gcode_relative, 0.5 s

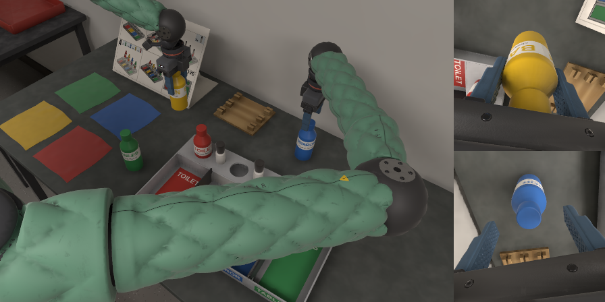R 910 -282 174, 0 0 -100, -100 -9 0, 80. L 752 122 197, 0 0 -100, 100 9 0, 55. Base. Camera 121 -577 922, 52 41 -75, 62 -79 0

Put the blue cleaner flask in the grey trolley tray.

T1 G91 G1 X0.0 Y-0.8 Z-18.0
T2 G91 G1 X-16.1 Y-94.1 Z56.9 A0.0 B0.0 C0.0 S45.2
